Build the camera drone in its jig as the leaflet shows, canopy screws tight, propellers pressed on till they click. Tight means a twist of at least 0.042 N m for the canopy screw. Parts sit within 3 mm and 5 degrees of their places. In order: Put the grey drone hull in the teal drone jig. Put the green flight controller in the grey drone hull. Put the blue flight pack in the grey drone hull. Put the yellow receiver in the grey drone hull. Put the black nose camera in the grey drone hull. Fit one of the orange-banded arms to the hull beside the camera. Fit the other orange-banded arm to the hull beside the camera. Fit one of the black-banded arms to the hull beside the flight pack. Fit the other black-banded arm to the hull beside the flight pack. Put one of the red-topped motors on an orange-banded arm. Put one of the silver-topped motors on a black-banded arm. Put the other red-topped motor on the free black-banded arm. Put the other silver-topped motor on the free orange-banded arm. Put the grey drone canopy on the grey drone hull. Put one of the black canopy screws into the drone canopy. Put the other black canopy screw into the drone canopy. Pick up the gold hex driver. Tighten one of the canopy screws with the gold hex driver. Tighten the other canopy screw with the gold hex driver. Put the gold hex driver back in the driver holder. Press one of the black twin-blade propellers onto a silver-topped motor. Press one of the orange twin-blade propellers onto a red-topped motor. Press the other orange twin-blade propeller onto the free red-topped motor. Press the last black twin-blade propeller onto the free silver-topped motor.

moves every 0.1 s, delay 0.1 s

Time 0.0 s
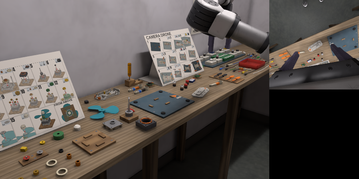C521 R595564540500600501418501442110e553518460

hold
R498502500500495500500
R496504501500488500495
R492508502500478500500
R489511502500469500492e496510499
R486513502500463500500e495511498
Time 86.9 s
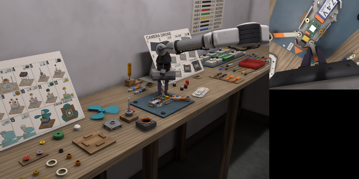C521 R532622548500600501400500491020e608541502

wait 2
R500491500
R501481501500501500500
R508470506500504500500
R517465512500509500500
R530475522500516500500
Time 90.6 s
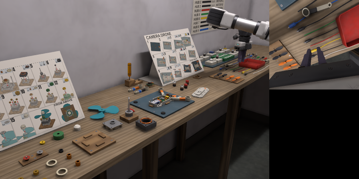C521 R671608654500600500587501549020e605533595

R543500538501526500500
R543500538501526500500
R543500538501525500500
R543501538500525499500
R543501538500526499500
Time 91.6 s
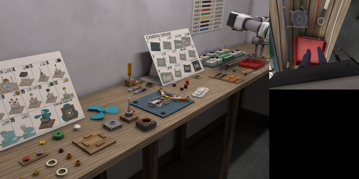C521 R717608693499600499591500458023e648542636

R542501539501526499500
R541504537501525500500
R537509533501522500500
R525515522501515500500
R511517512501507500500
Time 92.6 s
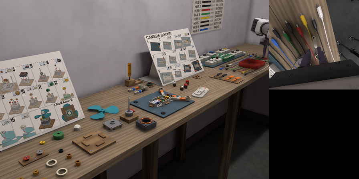C521 R741615715500600500558500419023e686551643

hold
hold
R501505499
R503511499
R504516498
R504518498
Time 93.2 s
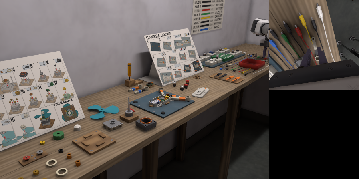C521 R742618714500600501558500419023e686552643

R502516499
R501513500
hold
R500502500
hold
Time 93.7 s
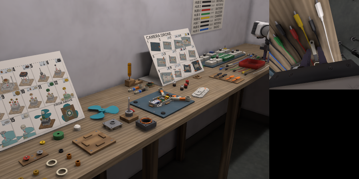C521 R743624714500600501558501419023e687556643

R500500500500500499485
hold
R500500500500500500500
hold
hold
hold
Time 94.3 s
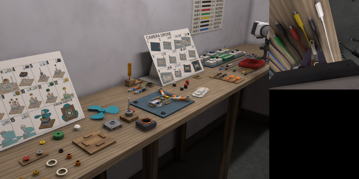C521 R743624714500600501558500419014e687556643

hold
hold
R500500500500500500497
R500500500500500500497
R500500500500500500497
R500500500500500500497
R500500500500500500504
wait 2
R500491500
R499480499
R496465496500499500500
R489458490
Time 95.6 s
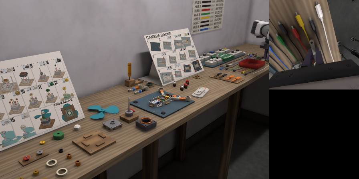C521 R743619714500600501558500419011e684551643

R476467478500497500500
R464484466499495500500
R457497460499494500500
R456500459499494500500
R457501459499494500500
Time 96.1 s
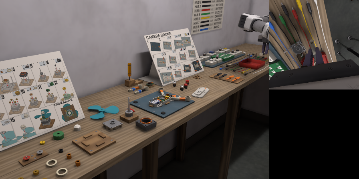C521 R729608701500600502563501423011e661544640

R457500459498494500500
R457501459498494500500
R457501459499494500500
R457501459499494500500e453498468
R457500459499494500500
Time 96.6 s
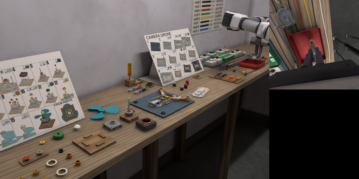C521 R705608678500600501572501430011e628540624

R457501459499494500500
R457500459499494500500
R457500459499494500500
R457500459499494500500
R457501460499493500500
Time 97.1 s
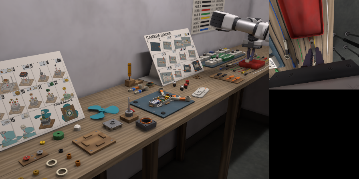C521 R685608659500600501578501437011e611538607

R457501460500494500500
R457500460500494500500e472502439
R457500459499494500500e477502437
R457500459499494499500
R457500460499494500500
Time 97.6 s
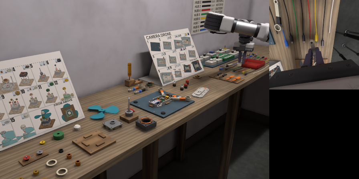C521 R662608638500600501585500447011e597537577

R458500460499494500500
R458500460499494500500
R457500460500494500500
R457500459500494500500
R458500459500494500500
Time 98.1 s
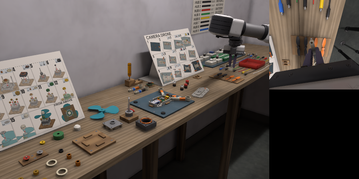C521 R640608618501600501590500456011e594537540

R458500460499494500500
R457500460499494501500
R457500460499494501500
R458500460500494500500e529504450
R458500460500494500500e529506456
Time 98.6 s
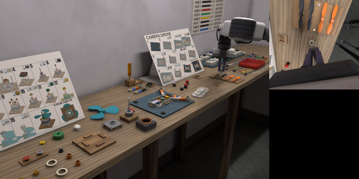C521 R616608595500600500594500467011e609537502

R457500460500494500500
R457500460499494500500
R457501459499494500500
R458501459500494501500
R458500460500494501500
